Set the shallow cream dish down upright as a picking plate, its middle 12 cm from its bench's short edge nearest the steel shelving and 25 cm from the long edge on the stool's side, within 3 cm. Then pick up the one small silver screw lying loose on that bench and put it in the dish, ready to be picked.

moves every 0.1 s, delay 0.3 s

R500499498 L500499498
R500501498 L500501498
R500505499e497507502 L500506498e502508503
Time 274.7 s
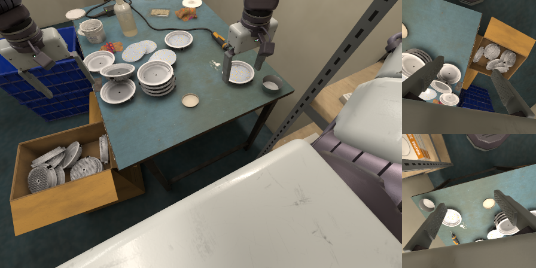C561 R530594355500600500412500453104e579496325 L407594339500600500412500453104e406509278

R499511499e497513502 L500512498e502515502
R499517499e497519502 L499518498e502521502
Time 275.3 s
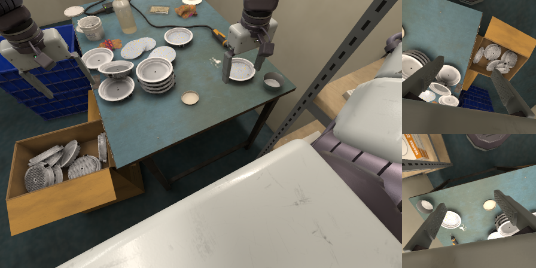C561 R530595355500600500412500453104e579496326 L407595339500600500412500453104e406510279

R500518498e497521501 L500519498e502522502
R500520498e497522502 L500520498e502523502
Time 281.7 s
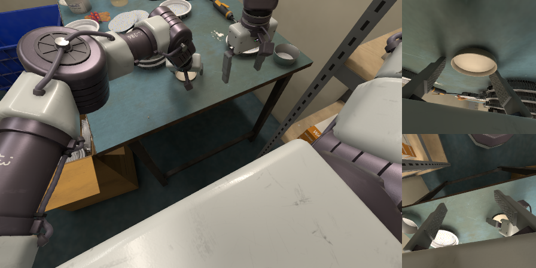C561 R530594355500600500412500453104e578496326 L486624391503582557400500505096e451546301

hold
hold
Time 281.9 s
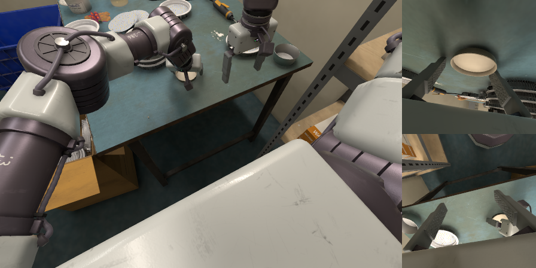C561 R530594355500600500412500453104e578496326 L486624390503582556400500505088e451546301

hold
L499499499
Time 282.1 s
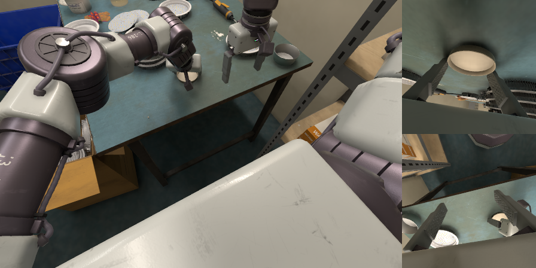C561 R530594355500600500412500453104e578496326 L486624390503583556400500505082e451546301

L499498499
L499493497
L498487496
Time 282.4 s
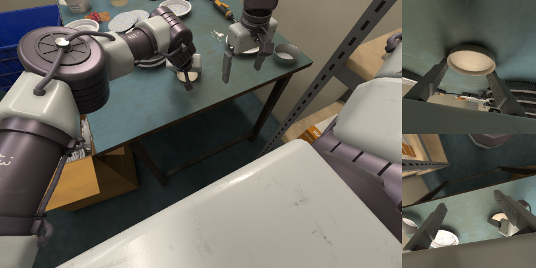C561 R530594355500600500412500453104e578496326 L486624390503582556400500505082e451546301

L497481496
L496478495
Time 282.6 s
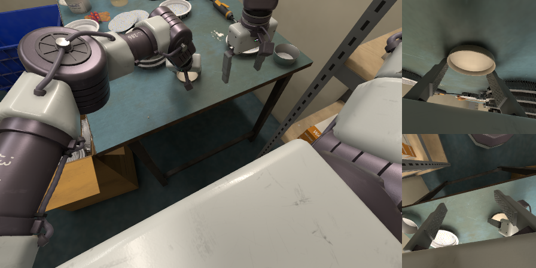C561 R530594355500600500412500453104e578496326 L486624390503583556400500506082e451545301

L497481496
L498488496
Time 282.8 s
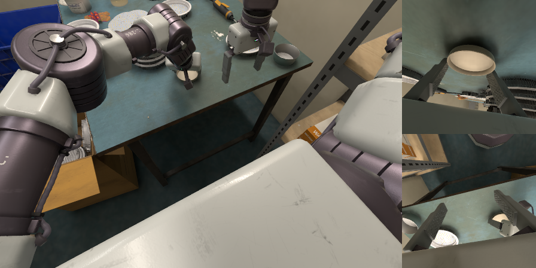C561 R530594355500600500412500453104e578496326 L486621390503582557400500506082e449543301

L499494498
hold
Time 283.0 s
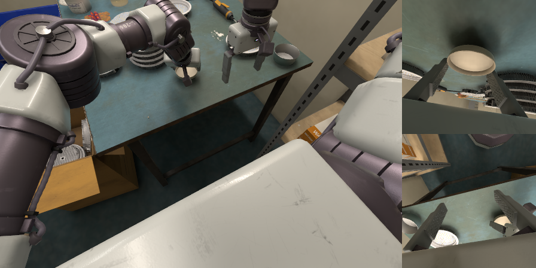C561 R530594355500600500412500453104e578496326 L485616389503582557400500505082e448540301

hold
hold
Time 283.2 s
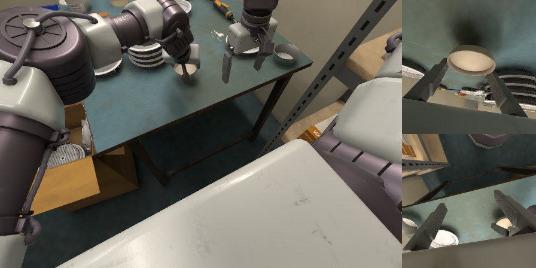C561 R530594355500600500412500453104e578496326 L485614389503582557400500505082e447539301

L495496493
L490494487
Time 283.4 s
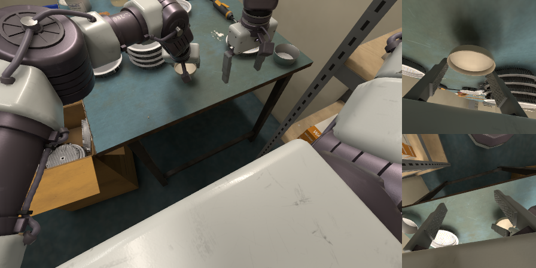C561 R530594355500600500412500453104e578496326 L485614389503583556400500505082e447539301

L483492480
L477491473
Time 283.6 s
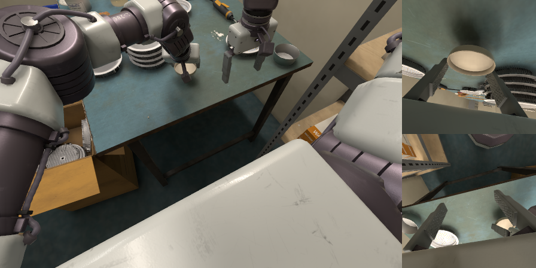C561 R530594355500600500412500453104e578496326 L485614389503583556400500506082e446539301

L472492466
L468495460e453489486
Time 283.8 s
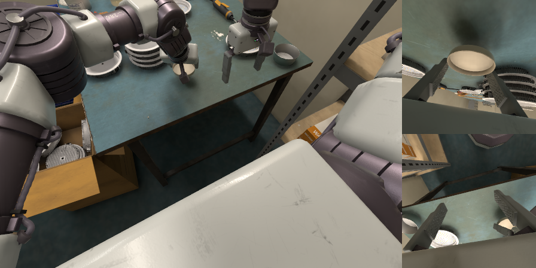C561 R530594355500600500412500453104e578496326 L482613386503582557400500505082e439537300

L467503460
L469512463
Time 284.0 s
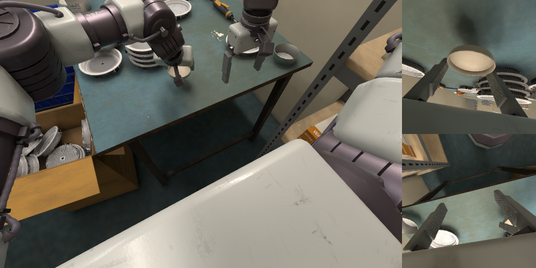C561 R530594355500600500412500453104e578496326 L477611380503582557400500505082e430535297

L475520470
L483524479
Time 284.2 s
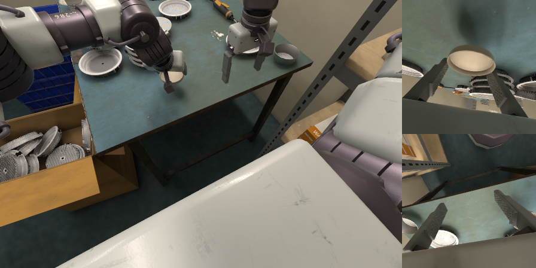C561 R530594355500600500412500453104e578496326 L471610371503582557400500505082e420533294

L491523488
L496518495
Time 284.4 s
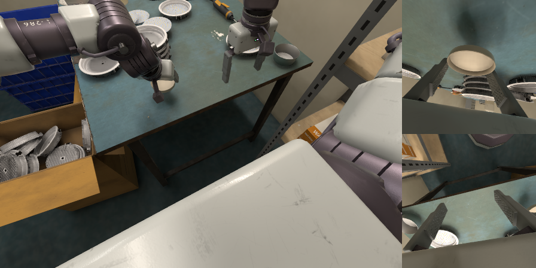C561 R530594355500600500412500453104e578496326 L464613364503582557400500505082e413535291

L498512497
L499508498
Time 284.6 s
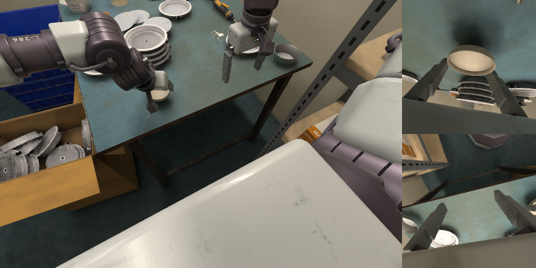C561 R530594355500600500412500453104e579496326 L462619361503582557400500505082e410539290

hold
L500501499
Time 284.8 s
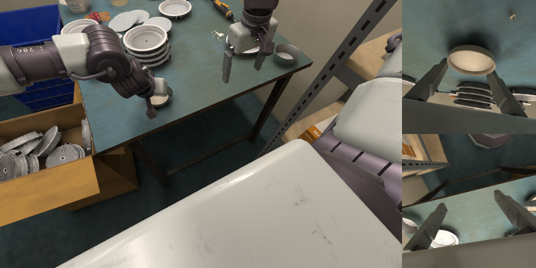C561 R530594355500600500412500453104e578496326 L461622360503583556400500505082e410541290

hold
hold
